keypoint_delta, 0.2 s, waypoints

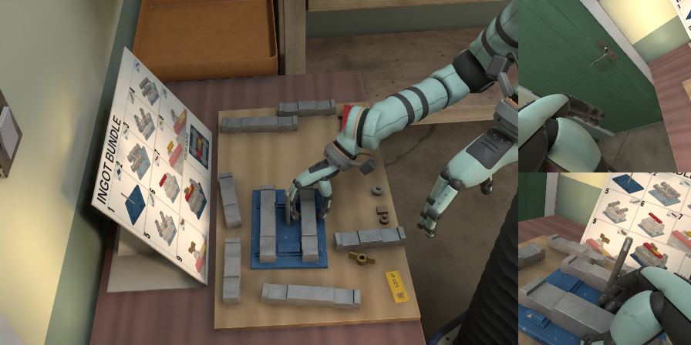R 48 911 717, -7 88 -47, -100 -6 3, 36, tips 12 15 104, 18 65 105, 4 63 105. L 209 560 446, 0 100 0, 84 0 54, 81, tips 13 10 103, 18 -89 104, 3 -90 105. Base. Camera 962, -4 74 67, 100 5 0

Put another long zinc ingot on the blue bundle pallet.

R501469499504499500495499500t500500500i500502500m500500500 L500500500 B500500500
